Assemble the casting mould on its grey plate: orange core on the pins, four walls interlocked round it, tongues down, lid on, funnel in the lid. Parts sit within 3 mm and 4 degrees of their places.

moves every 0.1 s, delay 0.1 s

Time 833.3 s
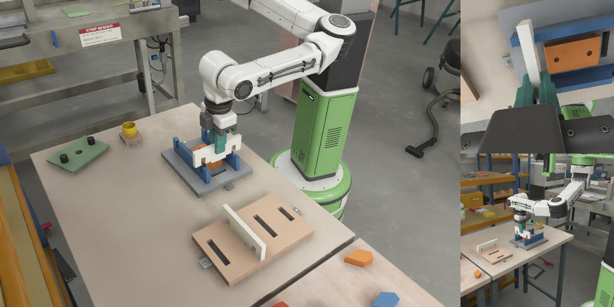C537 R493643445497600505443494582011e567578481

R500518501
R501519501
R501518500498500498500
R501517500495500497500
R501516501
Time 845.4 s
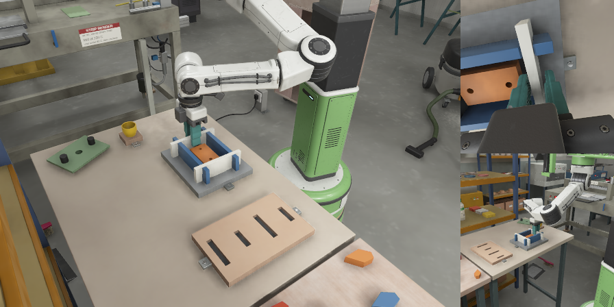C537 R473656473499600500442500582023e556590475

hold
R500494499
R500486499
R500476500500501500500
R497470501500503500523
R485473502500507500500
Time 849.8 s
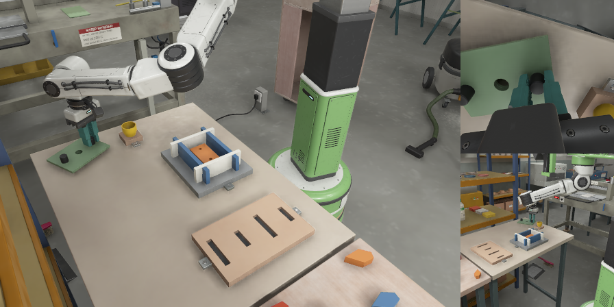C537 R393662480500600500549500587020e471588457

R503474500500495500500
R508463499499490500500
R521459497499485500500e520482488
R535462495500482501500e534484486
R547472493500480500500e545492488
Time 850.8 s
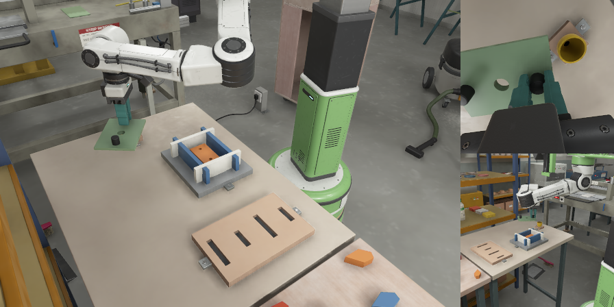C537 R424640476499600500502500600020e503581450

R558500493500480500500e563502514
R558500492500480500500
R558500492500480499500
R557501492500481499500
R553502493499482500500
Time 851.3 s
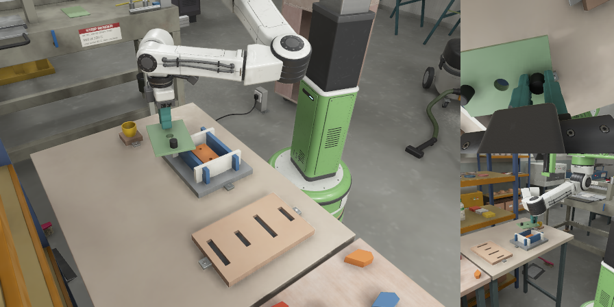C537 R457640471500600501462499593020e536583459

R547504494499484500500
R534506496500488499500
R520506497500493499500
R508503499500497499500
hold
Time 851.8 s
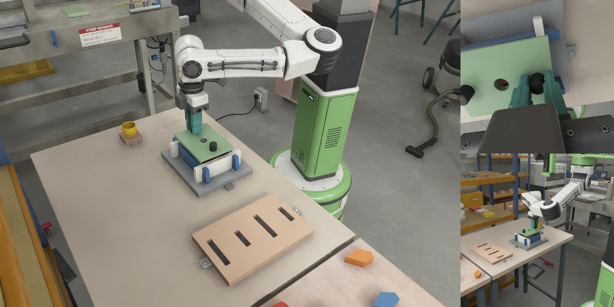C537 R475643469500600500443499582020e558583474

R500499500
R500499499499500500500
hold
R500501500
R500505500e499499499
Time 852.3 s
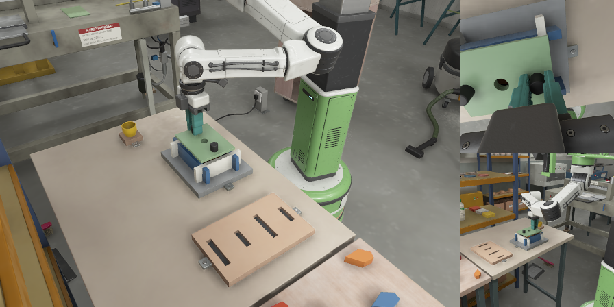C537 R475643469500600500443500582020e558584474

R500507500
R501508500499500499500
R500506500
R500502500
hold
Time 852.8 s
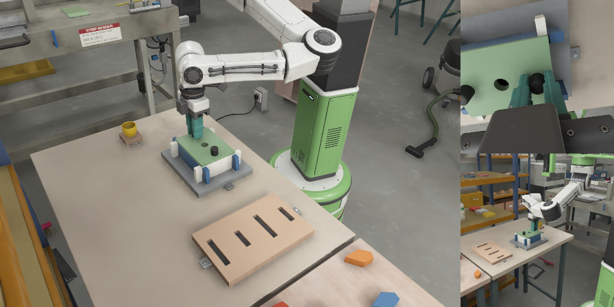C537 R475647469500600500443500582020e558584474

hold
R500502500500500500517
hold
hold
R500501500
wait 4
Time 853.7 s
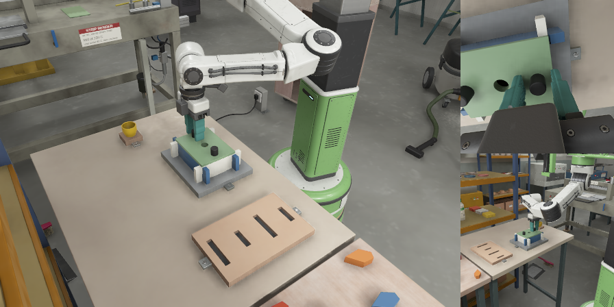C537 R475647469500600500443500582037e558585474

R500494500
R500487500
R498479501500501500500
R493475503500504500533
R480478509500510500500
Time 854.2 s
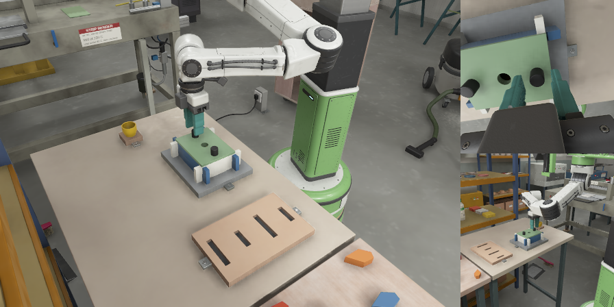C537 R475641469500600500444500583037e558582473

R466485514500515500500
R457491518500517500500
R453495519500518500500
R452498520500519500500
R452499520500519500500e441499476
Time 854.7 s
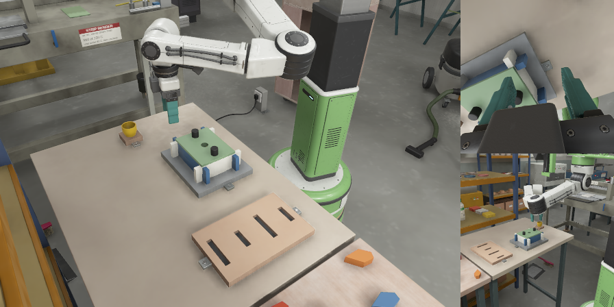C537 R458635476500600500466500594064e538581459

R453501520500519500500
R453504519500519501500
R453509519500519501500
R456515518500519500500
R464523515500518500500
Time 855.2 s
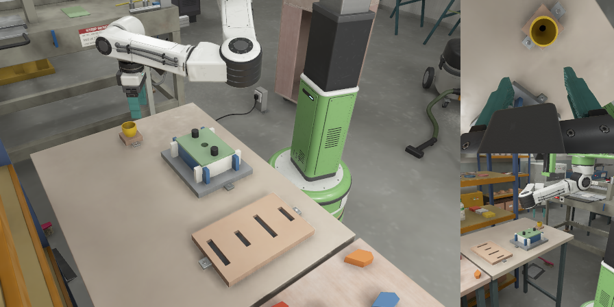C537 R430638487500600500504500600070e507582450

R474529511500516501500
R486525506500511501500
R495517502500507501500
R499508500
R500503500500501500500
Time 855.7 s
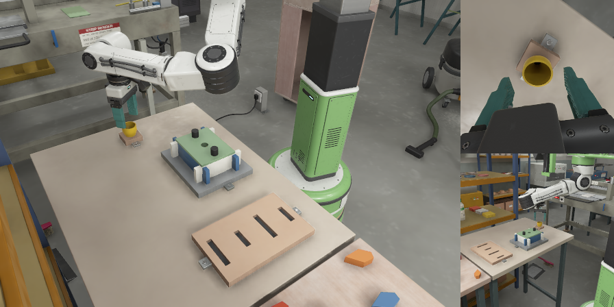C537 R421649491500600500526500597070e493587452

hold
hold
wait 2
R500503500
R500508500
R500513500e501504501
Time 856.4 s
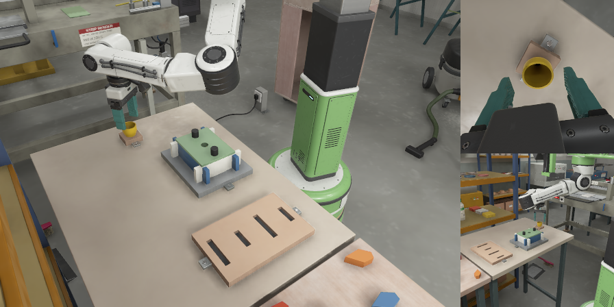C537 R421650491500600500526500597070e493587452

R500516500500500500472e501505502
R500514500e501505502
R501509501
R501504500
R500501500
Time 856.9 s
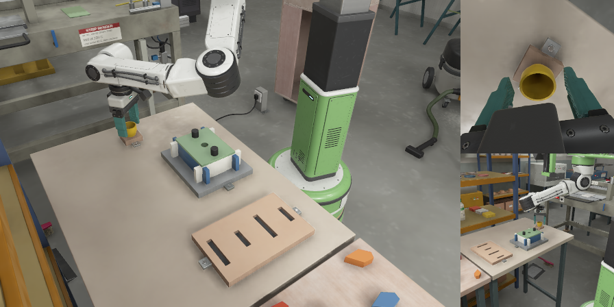C537 R421657491500600500526500597066e493590453

hold
R500500501500500500482
hold
hold
R500500500
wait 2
R500494500
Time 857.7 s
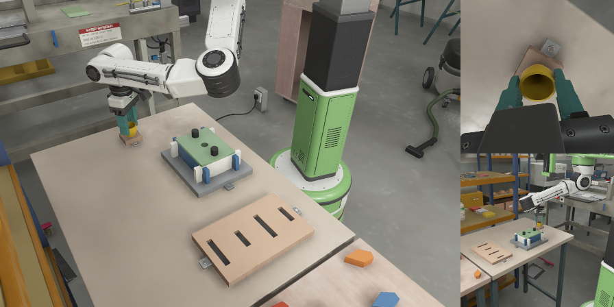C537 R421657491500600500526500597045e493590453

R500487500
R501475499
R503464498
R510454495
R517451492e517472490
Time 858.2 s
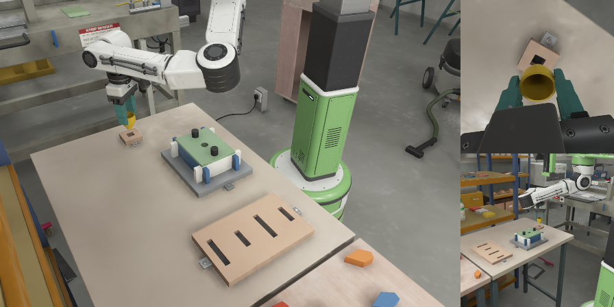C537 R422645490500600500526500597045e494586451

R528455486e531471491
R537464481
R544476477
R548486475
R550494474
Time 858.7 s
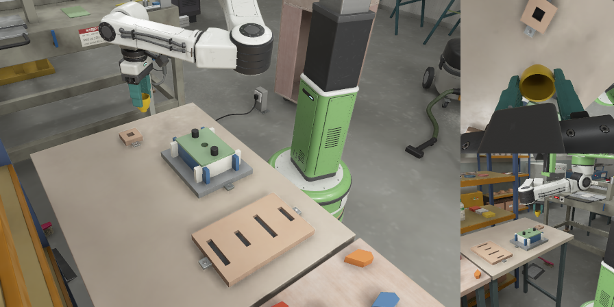C537 R439626481500600500526500597045e512573449

R551499473
R551501473
R551502473e560491529
R550505474
R548510475
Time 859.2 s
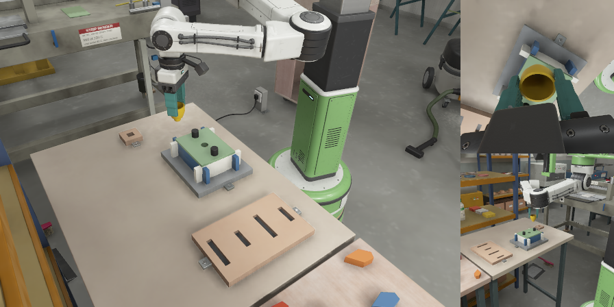C537 R466626467500600500526500597045e546570460

R541519478
R533525482
R519524490
R508518496
R502509499
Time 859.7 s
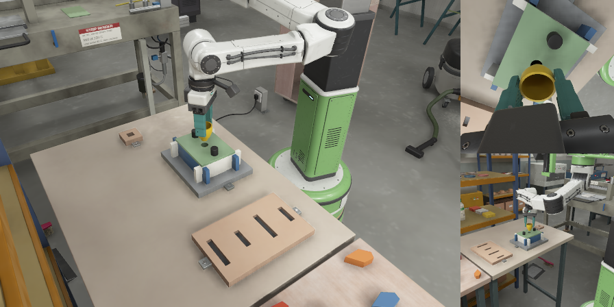C537 R483637459500600500526500597045e564572475

R501503500
hold
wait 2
R499501500
R498504500
R498508500
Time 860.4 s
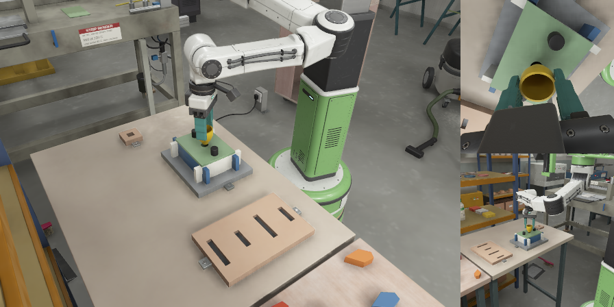C537 R483639458500600500526500597045e564574476

R499510500
R500509500
R500507500
R500504500
hold
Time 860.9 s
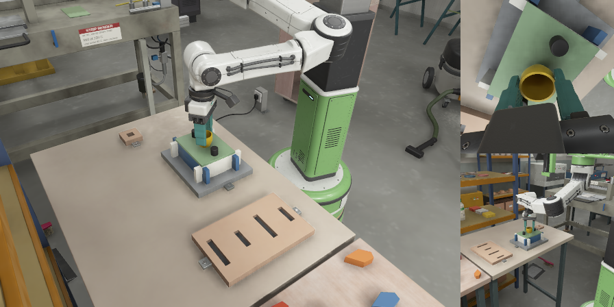C537 R483643458500600500526500597045e563576476

hold
R500501500500500500518
hold
hold
hold
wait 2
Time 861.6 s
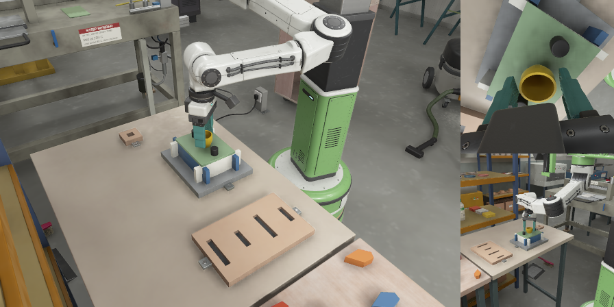C537 R483643458500600500526500597062e563577476

hold
hold
R500495500
R500489500500500500531
R500480500
R500473501
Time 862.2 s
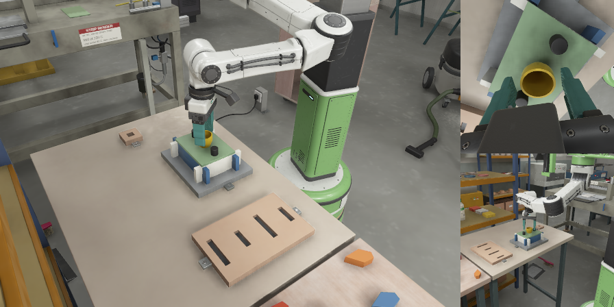C537 R483640458500600500526500597063e563575476

R500470501e502480496
R500471500
R500477500
R500486500
R500493500
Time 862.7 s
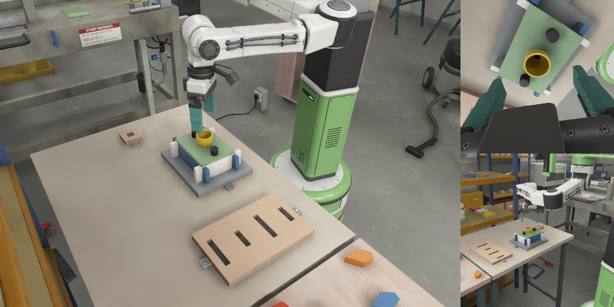C537 R483627458500600500526500597094e564567474

hold
hold
hold
hold
hold
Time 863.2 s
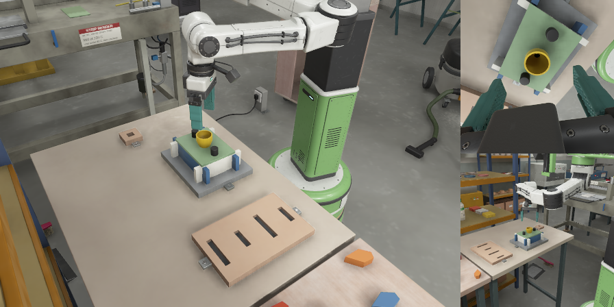C537 R483626458500600500526500597094e564566474

hold
hold
hold
hold
hold
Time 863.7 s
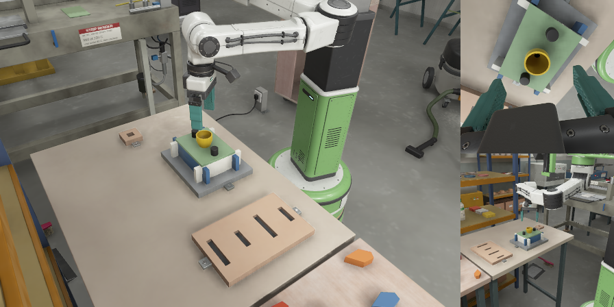C537 R483626458500600500526500597094e564566474

done
